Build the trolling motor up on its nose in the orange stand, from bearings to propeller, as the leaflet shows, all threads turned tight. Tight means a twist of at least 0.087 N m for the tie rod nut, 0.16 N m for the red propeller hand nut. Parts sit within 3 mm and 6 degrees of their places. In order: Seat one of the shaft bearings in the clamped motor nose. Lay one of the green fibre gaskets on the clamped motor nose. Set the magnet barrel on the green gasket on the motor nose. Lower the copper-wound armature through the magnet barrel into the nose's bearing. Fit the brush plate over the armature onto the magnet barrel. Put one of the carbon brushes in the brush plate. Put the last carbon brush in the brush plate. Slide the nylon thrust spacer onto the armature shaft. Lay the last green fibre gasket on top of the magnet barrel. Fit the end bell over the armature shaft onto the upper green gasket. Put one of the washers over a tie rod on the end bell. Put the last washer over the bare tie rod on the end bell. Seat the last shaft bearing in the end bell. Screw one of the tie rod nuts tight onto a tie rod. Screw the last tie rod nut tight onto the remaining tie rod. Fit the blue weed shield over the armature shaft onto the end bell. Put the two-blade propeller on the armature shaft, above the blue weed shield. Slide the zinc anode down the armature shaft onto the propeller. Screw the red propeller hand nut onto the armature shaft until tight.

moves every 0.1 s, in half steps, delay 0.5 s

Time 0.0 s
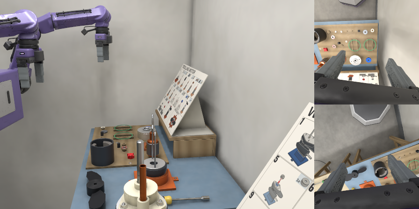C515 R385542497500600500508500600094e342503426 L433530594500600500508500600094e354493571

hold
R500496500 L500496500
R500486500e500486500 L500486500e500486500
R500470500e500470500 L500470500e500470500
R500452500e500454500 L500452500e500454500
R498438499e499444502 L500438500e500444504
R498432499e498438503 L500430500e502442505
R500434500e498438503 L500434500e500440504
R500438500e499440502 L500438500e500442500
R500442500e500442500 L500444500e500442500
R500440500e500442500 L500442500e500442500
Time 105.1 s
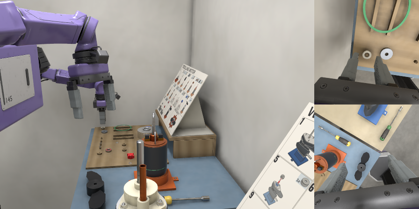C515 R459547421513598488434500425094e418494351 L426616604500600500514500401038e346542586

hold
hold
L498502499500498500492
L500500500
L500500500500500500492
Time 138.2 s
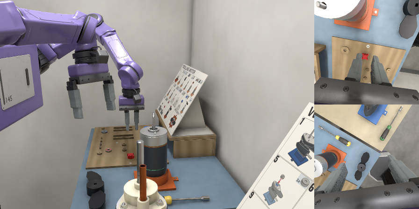C515 R459547421513598488434500425094e418494351 L474591501500600500401500486024e432490556

L500576500
L500546500
L500526500
hold
hold
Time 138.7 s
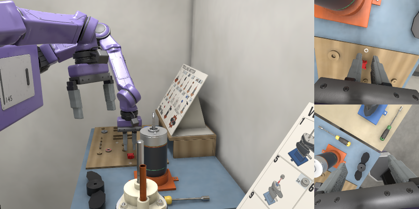C515 R459547421513598488434500425094e418494351 L473614502499600500401499486024e439501553

hold
hold
L500512500
L500524500
L500534500
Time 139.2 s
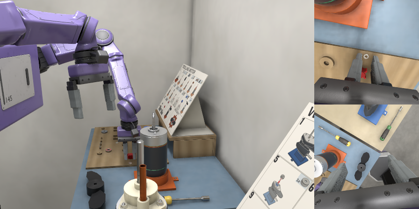C515 R459547421513598488434500425094e418494351 L473620502500600500401500485024e441505552

L500536500502502501500
L500526500
L499516502
hold
hold
hold
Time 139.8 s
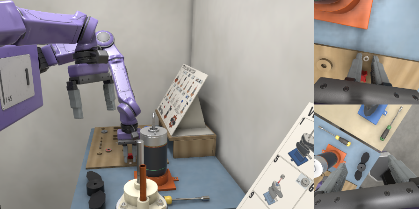C515 R459547421513598488434500425094e418494351 L473624502500600500401500486024e442508551

hold
L500502500
L500500500500500500496
hold
L499500502500500500496
hold
L500500500500500500496
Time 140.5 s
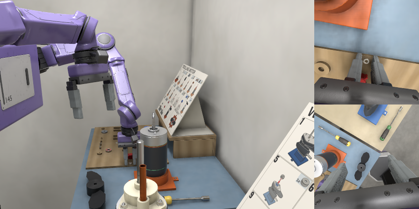C515 R459547421513598488434500425094e418494351 L473626502500600500401500486024e443509550

hold
L500500500500500500497
hold
L500500500500500500497
L500500500500500500497
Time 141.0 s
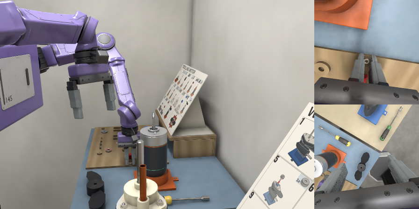C515 R459547421513598488434500425094e418494351 L473626502500600500401500486013e443509550

L500500500500500500497
L500500500500500500497
L500500500500500500497
L500500500500500500497
L500500500500500500497
L500498500500500500497
L500484500500500500497
L499466497500500500497
L497438489
L494416478
L493402464
L489400450e484440488
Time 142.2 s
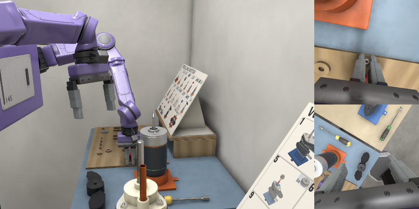C515 R459547421513598488434500425094e418494351 L473626502500600500401500486013e443509550

L487400442e486442480
L485402437e486444476
L485402437
L486404435
L496404438
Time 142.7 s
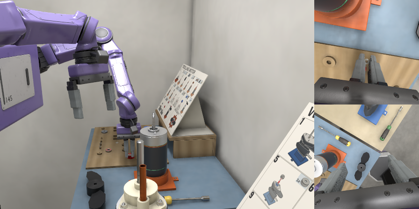C515 R459547421513598488434500425094e418494351 L472614500500600500401500486013e440502552

L508404440
L529406445500498500500
L549410450
L563414453
L570418457
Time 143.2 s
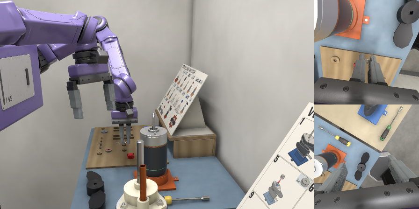C515 R459547421513598488434500425094e418494351 L470593487500600500401500486013e437489547

L574420459
L575420460
L576418458
L574424459
L568456460
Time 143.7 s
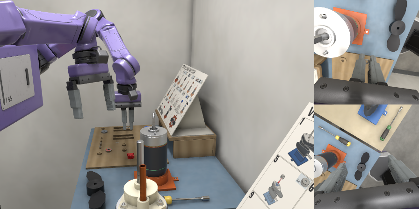C515 R459547421513598488434500425094e418494351 L477575476500600500401500486013e436485540

L561496465
L543546476
L525578489
L511584497e518534489
L502570501
